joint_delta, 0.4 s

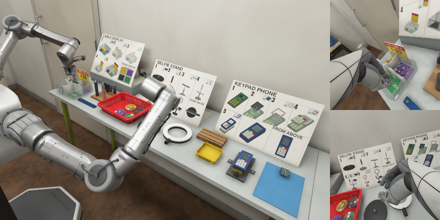R joints 11 81 34 86 -84 81 -140, 533 -533 239, 31 64 -70, 90 -44 0, 16, tips 16 35 134, 26 67 135, 7 67 135, -11 43 71. L joints 124 53 -102 106 -84 98 -44, 535 147 128, 6 -3 -100, -40 -91 0, 0, tips 17 -40 135, 18 -57 136, 7 -48 68, -11 -46 60. Torso joints 535. Base. Camera -169 -1055 705, 70 48 -52, 59 -80 5

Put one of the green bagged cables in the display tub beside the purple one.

R499499500499500500499499t500500500i500499500r500500500 L439518469534453466498500t503479492i504521491m500500500r500501500 B500500500
